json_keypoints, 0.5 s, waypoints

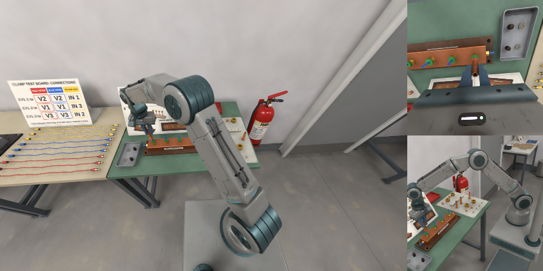R 493 416 142, 0 0 -100, -3 100 0, 15. Base. Head -2 50. Camera 0 147 678, 65 -3 -76, -4 -100 0
{"arm": {"points": [493.1, 416.1, 262.2, 493.5, 398.2, 142.3, 492.6, 433.4, 142.2]}, "base": [0.0, 0.0, 0.000], "head": [-0.043, 0.866]}

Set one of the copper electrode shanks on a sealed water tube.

{"arm": {"points": [493.5, 416.7, 237.9, 493.8, 406.4, 118.0, 493.2, 426.4, 117.9]}, "head": [-0.041, 0.866]}
